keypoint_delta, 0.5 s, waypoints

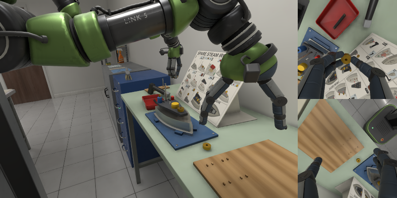R 178 170 299, 0 100 0, -94 0 34, 126, tips 0 -73 145, 12 71 147, -12 72 147. L 125 177 815, 0 100 0, 61 0 79, 15, tips 0 16 145, 12 -16 146, -12 -17 147. Base. Camera 344, -3 35 94, 100 8 0

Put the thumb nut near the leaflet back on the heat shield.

R500500500t500500500i500500500m500500500 L472454406488500488508499511t500490496i500508497m500510496
